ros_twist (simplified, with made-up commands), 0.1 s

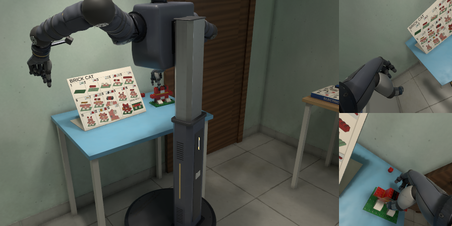R 366 -377 129, 0 0 -100, 91 -41 0, 42, tips 15 8 125, 17 87 127, 6 44 88, -10 40 65, -22 39 59. L 291 449 373, 0 0 -100, -94 34 0, 31, tips 15 -15 124, 15 -78 125, 6 -43 74, -10 -40 66, -21 -40 59. Base. Camera -778 1125 722, 52 -76 -39, -82 -57 -1

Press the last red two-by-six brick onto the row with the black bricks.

right_twist: {linear: {x: 0.000, y: 0.000, z: 0.000}, angular: {x: 0.00, y: 0.00, z: 0.00}}
right_gripper: {position: 0.095}
right_thumb: {thumb_x: 0.000, thumb_y: -0.034, thumb_z: -0.005}
right_index: {index_x: 0.018, index_y: 0.041, index_z: -0.006}
right_middle: {middle_x: 0.010, middle_y: 0.156, middle_z: 0.039}
right_ring: {ring_x: 0.000, ring_y: 0.000, ring_z: 0.000}
right_little: {little_x: 0.000, little_y: 0.000, little_z: 0.000}
left_twist: {linear: {x: 0.000, y: 0.000, z: 0.000}, angular: {x: 0.00, y: 0.00, z: 0.00}}
left_gripper: {position: 0.031}
left_thumb: {thumb_x: 0.000, thumb_y: 0.000, thumb_z: 0.000}
left_index: {index_x: 0.000, index_y: 0.000, index_z: 0.000}
left_middle: {middle_x: 0.000, middle_y: 0.000, middle_z: 0.000}
left_ring: {ring_x: 0.000, ring_y: 0.000, ring_z: 0.000}
left_little: {little_x: 0.000, little_y: 0.000, little_z: 0.000}
cmd_vel: {linear: {x: 0.000, y: 0.000}, angular: {z: 0.00}}
